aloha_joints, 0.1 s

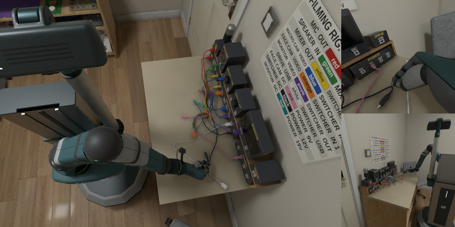R joints -76 34 126 -44 69, 164 580 49, -40 74 -55, 88 47 0, 0, tips 14 42 124, 17 51 126, 6 44 67. Torso joints 506. Base. Camera 260 352 996, -37 10 -92, 17 98 4
[-1.331, 0.588, 2.200, -0.763, 1.197, 0.00, 0.014, 0.042, 0.124, 0.017, 0.051, 0.126, 0.006, 0.044, 0.067, 0.506, 0.000, 0.000, 0.000]

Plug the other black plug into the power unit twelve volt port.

[-1.331, 0.580, 2.201, -0.755, 1.190, 0.00, 0.014, 0.044, 0.122, 0.018, 0.049, 0.124, 0.006, 0.044, 0.065, 0.506, 0.000, 0.000, 0.000]
